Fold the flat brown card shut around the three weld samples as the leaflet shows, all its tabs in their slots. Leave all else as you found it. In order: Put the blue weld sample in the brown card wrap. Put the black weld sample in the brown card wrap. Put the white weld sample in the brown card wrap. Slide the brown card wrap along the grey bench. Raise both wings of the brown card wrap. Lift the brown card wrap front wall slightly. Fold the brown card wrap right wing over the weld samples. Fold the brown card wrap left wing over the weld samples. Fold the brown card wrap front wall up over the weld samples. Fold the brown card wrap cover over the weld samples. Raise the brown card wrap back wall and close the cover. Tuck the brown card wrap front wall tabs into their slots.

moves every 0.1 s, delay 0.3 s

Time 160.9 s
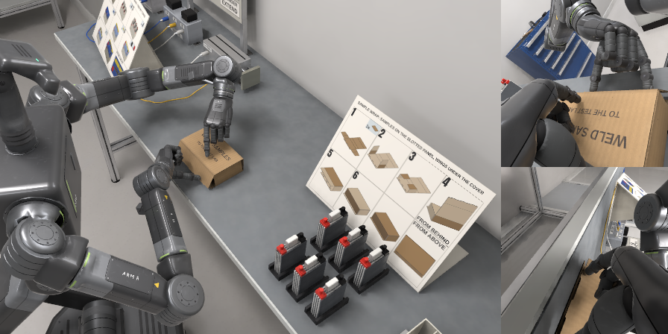C547 R451759498566556551439500579068t515487623i516596626m506544574r490540566l478539559e459750384 L471750513496598478520522595072t516512623i515394624m506457574r490460566l479460559e410729558

R506495504i499497500 Lt500496501
R506496504 Lt502495501
R505497504 Lt505495501
R504499502t500501500 L498500497502499500500t507497501
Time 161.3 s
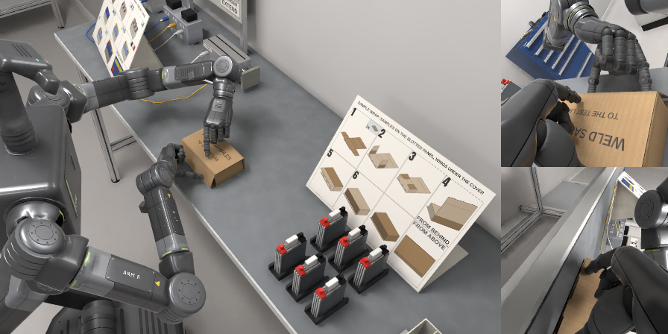C547 R454758499566556551439500579068t515487623i517596626m506544574r490540566l478539559e460749385 L471750513496598478521522595073t513513622i515394624m506457574r490460566l479460559e410729558

R503500501i498498501 L498501496504498499500
R502501501 L499502496505498499500
R502501501 L499501497504499499500
R503501501t500502501 L498500497502499500500
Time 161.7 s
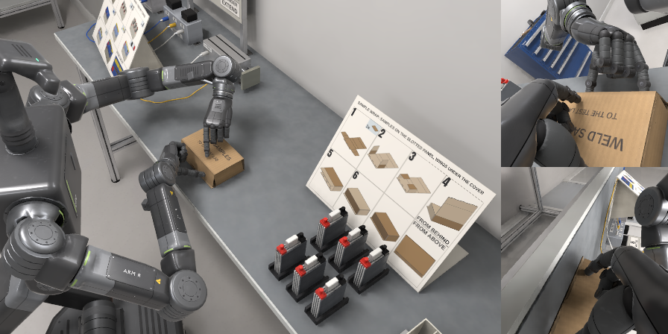C547 R455758500565556551439500579068t515487622i516595626m506544574r490540566l478539559e460748386 L471750513496598480520520596072t512512622i515394624m506457574r490460566l479460559e410729558

R504501502i499499500 L498500498
Ri499501499
Ri499502499
Li500502501
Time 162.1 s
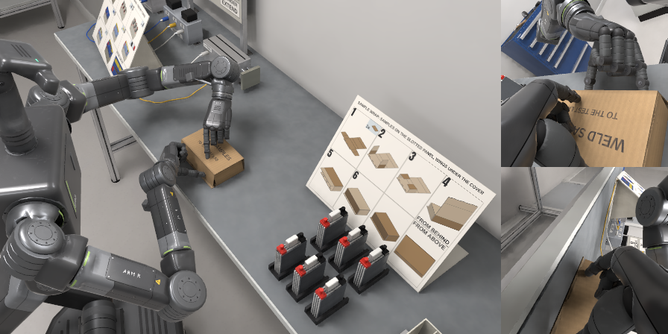C547 R455758500565556551438500579067t515487623i515594627m506544574r490540566l478539559e460748385 L471751512498599485519516597072t513512622i515394623m506457574r490460566l479460559e410728558

Rt501503500i500502499
hold
Ri500502500
Rt501504501i500501500
Rt500506502
